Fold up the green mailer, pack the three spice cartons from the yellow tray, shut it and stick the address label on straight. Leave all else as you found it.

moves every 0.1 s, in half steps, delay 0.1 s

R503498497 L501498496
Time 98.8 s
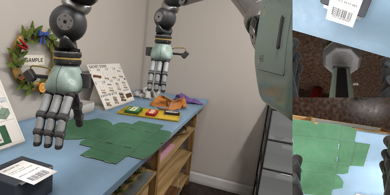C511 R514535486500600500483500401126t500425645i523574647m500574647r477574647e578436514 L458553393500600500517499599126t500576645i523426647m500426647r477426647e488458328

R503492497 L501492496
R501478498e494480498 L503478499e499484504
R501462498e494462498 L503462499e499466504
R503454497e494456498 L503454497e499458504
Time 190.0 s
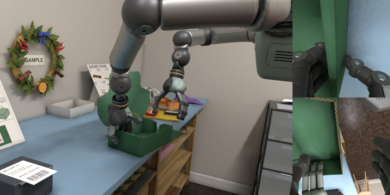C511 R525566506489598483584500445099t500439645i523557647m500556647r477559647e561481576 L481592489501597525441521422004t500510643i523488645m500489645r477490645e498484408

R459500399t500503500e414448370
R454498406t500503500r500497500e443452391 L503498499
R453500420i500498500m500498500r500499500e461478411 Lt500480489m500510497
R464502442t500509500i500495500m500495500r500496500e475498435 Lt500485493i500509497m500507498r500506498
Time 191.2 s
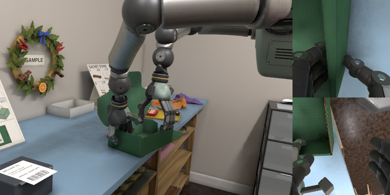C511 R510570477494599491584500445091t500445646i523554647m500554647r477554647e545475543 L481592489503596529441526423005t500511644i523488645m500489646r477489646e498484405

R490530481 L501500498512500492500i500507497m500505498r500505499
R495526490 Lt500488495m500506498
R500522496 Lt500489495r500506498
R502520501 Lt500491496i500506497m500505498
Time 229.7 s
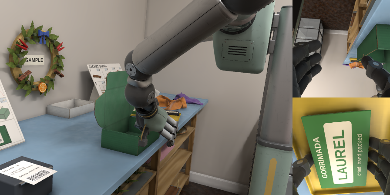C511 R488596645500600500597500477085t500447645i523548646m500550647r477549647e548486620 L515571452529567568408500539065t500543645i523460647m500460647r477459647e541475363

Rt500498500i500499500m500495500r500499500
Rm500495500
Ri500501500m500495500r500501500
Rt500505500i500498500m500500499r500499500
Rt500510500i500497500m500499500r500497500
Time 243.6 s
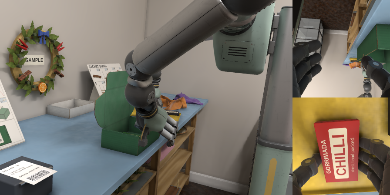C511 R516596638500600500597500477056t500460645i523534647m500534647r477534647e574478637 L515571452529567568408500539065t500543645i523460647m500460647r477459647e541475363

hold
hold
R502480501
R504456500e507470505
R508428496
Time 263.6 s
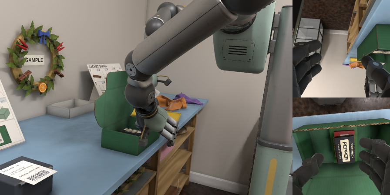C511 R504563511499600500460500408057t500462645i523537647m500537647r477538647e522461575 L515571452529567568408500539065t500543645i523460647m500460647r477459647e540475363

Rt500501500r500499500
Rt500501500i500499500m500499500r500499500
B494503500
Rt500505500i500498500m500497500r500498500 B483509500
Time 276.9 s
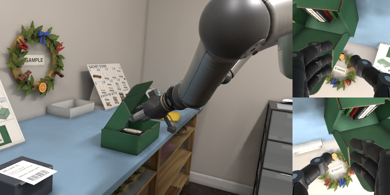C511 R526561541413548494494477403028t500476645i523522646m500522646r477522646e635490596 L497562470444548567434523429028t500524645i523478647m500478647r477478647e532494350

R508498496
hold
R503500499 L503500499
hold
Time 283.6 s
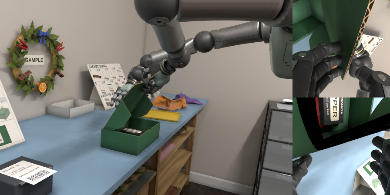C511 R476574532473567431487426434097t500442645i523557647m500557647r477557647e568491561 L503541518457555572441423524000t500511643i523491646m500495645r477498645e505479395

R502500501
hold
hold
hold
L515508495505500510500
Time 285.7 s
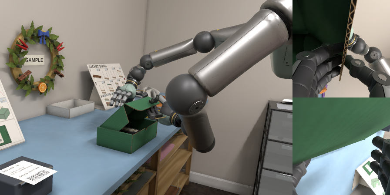C511 R475574532473567431488427433099t500440645i523557647m500557647r477557647e567491559 L509562516441482579519402492000t500511643i523498644m500496645r477495646e531533405

L495518502t500499500i500499500m500501499r500503499e531528507
R507498492498500499500t500500501i500503500m500503500r500503500 L501512498501500498500t500501500m500500499r500502499e515514495
R513496488501496503500 L503510499495500490500t500501500i500498500m500499500r500502499e504502484
R516494487502494505500t500499501i500503500m500503500r500503500 L503508499492500480500m500499500e494494476
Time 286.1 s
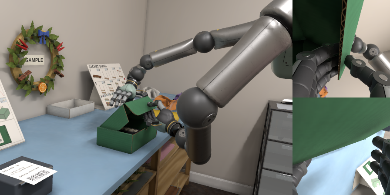C511 R475574532473567431489427433099t500440645i523557647m500557647r477557647e567491560 L508564516443475578527404489001t500514644i523498644m500496645r477493647e535537405

R516494487502492507500t500498501i500504500m500504500r500504500 L503506499487500472500r500501499
R513496488502494507500t500498501 L505502498484500464500t500500499i500496500m500497500r500499498
Rt500500501 L508502496481500454500t500504500i500489502m500490501r500492499
Rt500501500 L511500498477502447500t500501499i500492501m500492501r500495498
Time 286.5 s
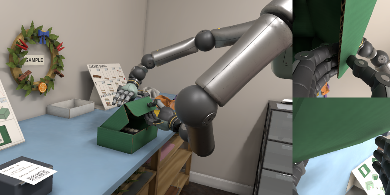C511 R477573531473567431497428431110t500434645i523562647m500562647r477562647e569489564 L509566515439496579504400498007t500518644i523495644m500494645r477490647e531533397

R505500493499500497500 L512496496474502443500t500504500i500490501m500490501r500491498
Rt500502500 L512494496473502445500i500493501r500494500e453436465
L510492495478500451500t500506500i500491501m500492501r500492501e453432476
R506500496t500503500 L508490496481500459500t500508500i500491501m500492501r500493502e460436481
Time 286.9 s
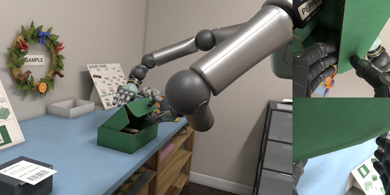C511 R477573531473568431497428430110t500434645i523562647m500562647r477562647e569489563 L511566515444529578468406513022t500524645i523485646m500484646r477483645e524524390

L503492497485500467500t500508500r500495501e472452483
Rt500503500 L500496496490500481500t500507500m500496500
Li500498500
Lr500499500
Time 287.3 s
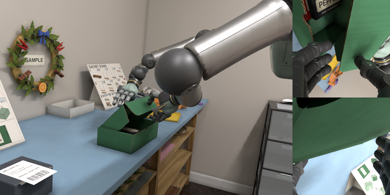C511 R477573531474568431497428431109t500435645i523562647m500562647r477562647e569489563 L513565514453549574448418522038t500532644i523476647m500477647r477476647e519515387

Rt500503501 Lt500501501m500499500
Lt500499501
Rt500504501 Lt500498501
R510500495500496504500t500503501m500501500r500501500 L503510499497500490500
R517504496504488512500t500506501i500498500m500499500r500499500 L510522497491500479500t500497501
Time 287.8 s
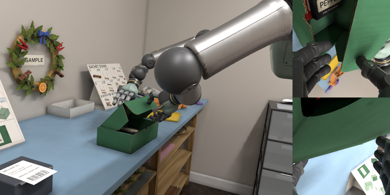C511 R477573531473567431497428431109t500435645i523562647m500562647r477562647e569489564 L513565514453549574448418522040t500533645i523476647m500476647r477476647e519514386

R518506496506482517500t500512502i500495501m500495501r500495501 L512532496486500474500t500496500
R518506498506482517500t500521502i500490501m500490501r500490501 L510538495487500472500t500496500
R518506498505484515500t500531501i500485502m500485502r500485502 L508540495488498474500t500497500
R518506496504484517500t500531499i500486501m500486501r500486501 L506542496488498474500
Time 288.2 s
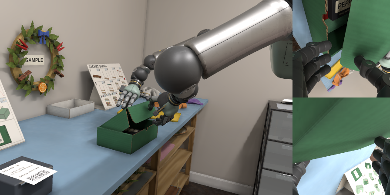C511 R480575531473568431516433428096t500442646i523556648m500556648r477556648e572488567 L515572513464562570433431527035t500529645i523476647m500476647r477476647e518514387

R517504496504482517500t500527498i500489500m500489500r500489500 L506538496489500479500
R518506498506482517500i500491499m500493499r500493499 L504534495492500482500t500502501
R518508498506482517500t500513497i500491499m500494499r500494499 L506522496492500486500
R518508498508480520500t500507498i500492499m500496499r500496499 L507510494493500489500t500505501
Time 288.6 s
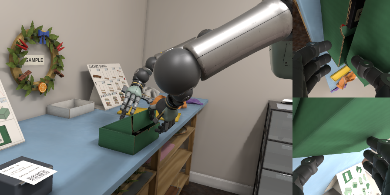C511 R482576531473567431531438428064t500462646i523548648m500544648r477544648e573488569 L517579513473570566425442531032t500525644i523476647m500476647r477476647e519515388

R515508499507484515500t500509497i500486498m500490498r500490498 L503502497496500492500t500506501
Rt500490501i500501500m500507500r500506500 Lt500507502
Rt500486501i500503500m500510500r500510500 Lt500508502
Rt500483501i500505500m500513500r500513500 L496496500t500509502
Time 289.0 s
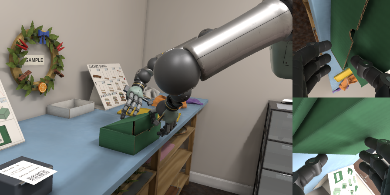C511 R483576532473567430544444430057t500465645i523545647m500541647r477540647e574487570 L519581512477573564422447533031t500525644i523476647m500476647r477476647e518515389

R510510497t500486500i500501500m500503499r500503499 Lt500510501
Rt500497499i500496500m500497499r500497499 Lt500511501
Rt500497499i500499500m500499499r500499499 Lt500511501
Rt500495499i500503500m500504500r500504500 Lt500512501
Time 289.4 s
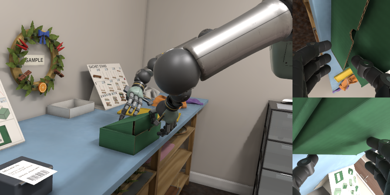C511 R483576532473567430544444430077t500452645i523548646m500547647r477547647e574487570 L519581511477574564422447533032t500526645i523476647m500476647r477476647e518515389

Rt500493500i500506500m500507500r500508500
Rt500494500i500507500m500506500 Lt500511501
Ri500507501 Lt500511501
Ri500506501r500501500
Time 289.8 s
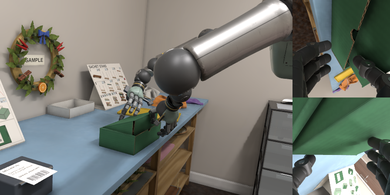C511 R484576532473567430544444430088t500447645i523551646m500552646r477553646e574487570 L519581511477574564422447533035t500529645i523476647m500476647r477476647e518515389

Ri500505501
hold
hold
R508506495503496503500i500499500 L505486498
R510508495504492508500t500501500i500501500m500498500r500498500 L519472488
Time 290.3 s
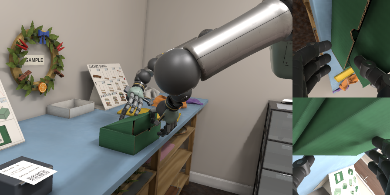C511 R484577532474567430544444430089t500446645i523556647m500553646r477553646e574487570 L519581511477574564422447533037t500530645i523476647m500476647r477476647e518515389

R511512498507486515500i500496500 L530452466t500508501
R514516503511478523500t500503500i500495500m500497500r500496500 L530440449t500506501
R514514507511474528500i500494500 L520458463t500496500
R512514509511474528500t500504500i500494500m500496500r500496500 L509486486t500491499
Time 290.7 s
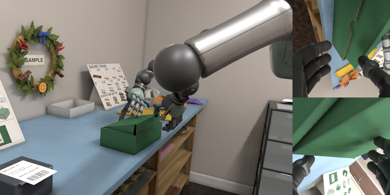C511 R485579532474567430558453434086t500447645i523558646m500551646r477551646e574488570 L525571504477573564422447532044t500538646i523476647m500476647r477476647e518511382

R509514510511480523500i500493500 Lt500490499
R507512509508484518500i500493501 Lt500492499
Ri500493501
Rt500501500i500493501 L503498499t500497500
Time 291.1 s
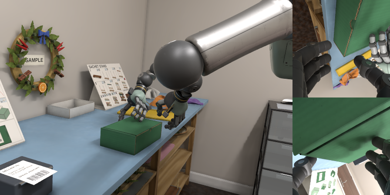C511 R486581534474567430573466441080t500450645i523555646m500548646r477548646e574488570 L525571504477574564422447533035t500528645i523476647m500476647r477476647e518511382

hold
hold
hold
hold
hold
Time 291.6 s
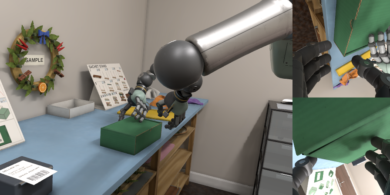C511 R487581534474567430573466441079t500450645i523554646m500547646r477548646e574488570 L525571504477574564422447533033t500526645i523476647m500476647r477476647e518511382

Rt500501500i500497500m500498500r500498500 L500500500
Rt500506500i500495500m500496500r500496500
Rt500510500i500492501m500494500r500494500
Rt500511500i500491501r500494500
Rt500497500i500492501m500503500r500503500
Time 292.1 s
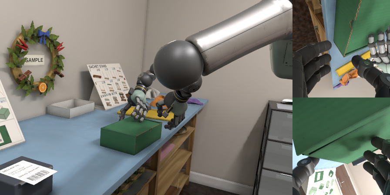C511 R487581534474567430573466441069t500456645i523555646m500543646r477544646e574488570 L525571504477574564422447533033t500526645i523476647m500476647r477476647e518511382

R501500498501504498500t500490500i500495501m500509500r500509500
R498496495497512490500t500488500
R493490491495516485500t500497500i500490500m500501500r500501500
R491484490494516483500t500497500i500498500m500501500r500501500
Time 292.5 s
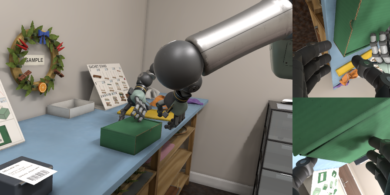C511 R486580534474567431568462437083t500450645i523550647m500550646r477550647e574488570 L525571504477574564422447533033t500526645i523476647m500476647r477476647e518511382

R495486492496512488500t500495500i500505500m500504500r500504500
R498492495498506495500t500491500i500511500m500509500r500509500
Rt500491500i500510500m500509500r500509500
hold
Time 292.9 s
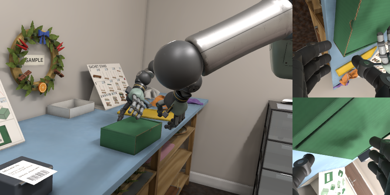C511 R484578532474567431560455434095t500443645i523556647m500556647r477556647e574488569 L525571504477574564422447533033t500526645i523476647m500476647r477476647e518511382

hold
hold
hold
R514460463 L507496447498500493500t500502500i500498500m500498500r500498500
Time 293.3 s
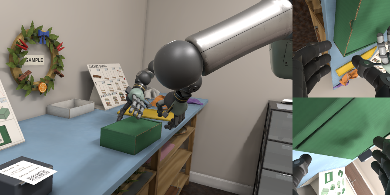C511 R484579532474567431560455434100t500440645i523558647m500559647r477559647e574488569 L525571504477574564422447533033t500526645i523476647m500476647r477476647e518511382

R524428424501502498500t500502500i500499500m500498500r500498500 L512492393496500488500e516456401
R530426398498504495500t500503500i500500499m500499500r500499500 L513490368497502484500t500503500i500496500m500496500r500497500
R532450386493506489500t500508500i500497500m500497500r500497500e497474503 L511494367496502483500t500501500i500499500m500499500r500499500
R531474383489510483500t500503500i500498500m500497500e488496491 L502504375494502483500t500504500i500496500m500496500r500496500
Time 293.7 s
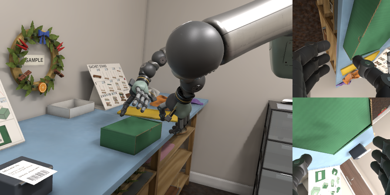C511 R490566512474567430556451433097t500443645i523557646m500558647r477558647e577477575 L528570478485577562417457534038t500528645i523473647m500473647r477473647e525500358

R529488383489514479500t500504500i500495500m500494500r500494500e487508484 L491510381496502483500t500502500i500499500m500499500r500499500
R533496384487514478500t500506500i500492500m500492500r500492500e484520481 L491510381496502483500t500505500i500495500m500496500r500495500
R534494380485514477500t500508500i500490500m500490500r500489500 L496506375496502483500t500501500i500499500m500499500r500499500
R537494379485514477500t500508500i500489500m500489500r500489500 L506498376496502483500t500504500i500496500m500496500r500496500
